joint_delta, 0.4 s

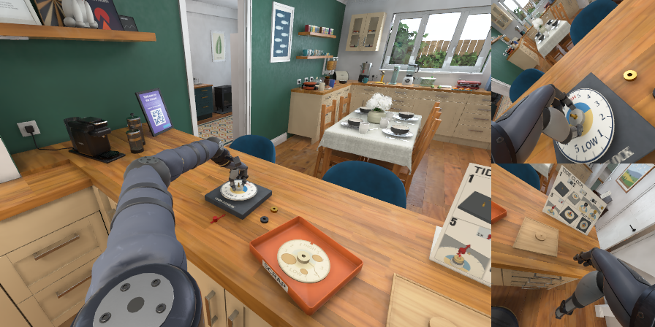R joints 116 29 -82 135 85 -98 105, 369 -49 243, 0 0 -100, 100 0 0, 96, tips 15 -12 123, 21 106 124, 4 106 125, -13 107 122, -28 104 102. L joints 89 85 -101 48 116 -48 -30, 451 769 60, 0 -1 -100, -96 -27 0, 19, tips 14 -22 124, 15 -67 125, 6 -45 63, -10 -43 56, -22 -41 51. Torso joints 742. Camera 95 81 549, 44 78 -45, 87 -49 0

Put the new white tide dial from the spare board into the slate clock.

R500496499496499500499500 L470490493484542521475485t500489498i501511498m500500500r500500500l501500500
